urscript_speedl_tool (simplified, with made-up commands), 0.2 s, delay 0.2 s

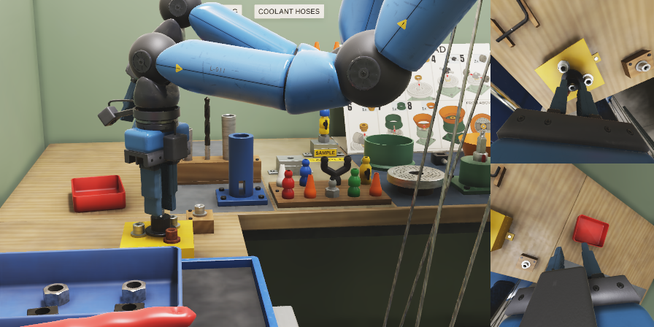R -204 252 1215, -41 91 1, -63 -29 72, 36. L -131 337 983, 0 100 0, 58 0 81, 21. Base. Camera 438, 0 27 96, 100 0 0

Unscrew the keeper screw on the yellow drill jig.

right: speedl(in_tool([0.000, 0.000, 0.000, 0.00, 0.00, 0.00]), a=5)
right: rq_move(157)
left: speedl(in_tool([0.004, 0.002, 0.006, 0.00, 0.00, 2.19]), a=5)
left: rq_move(197)
set_base([0.000, 0.000, 0.00])
